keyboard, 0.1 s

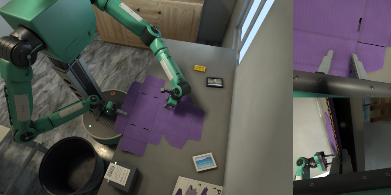R -215 952 460, 90 35 -27, -33 94 10, 3. L 46 974 541, -40 91 12, 29 0 96, 40. Base. Camera 1812, -7 85 52, 100 9 0

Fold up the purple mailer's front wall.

R> d4 r11 i1 j4 x3
